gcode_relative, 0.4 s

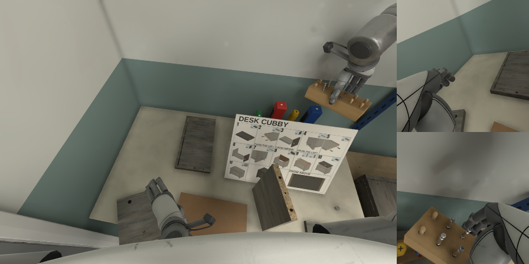R 539 -529 1125, -22 8 -97, 51 -84 -18, 55, tips 13 16 134, 25 87 136, 6 87 136, -11 87 131. L 277 59 942, 24 -9 -97, -80 -58 -14, 104, tips 6 39 115, 25 -142 111, 7 -143 113, -11 -144 108. Base. Head -5 56. Camera 124 -10 1588, 56 -5 -83, -9 -100 0

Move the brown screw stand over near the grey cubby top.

T1 G91 G1 X18.4 Y73.0 Z23.5 A1.5 B-1.5 C10.2 S40.1
T1 M100 (middle) 0.2 -1.1 -0.4
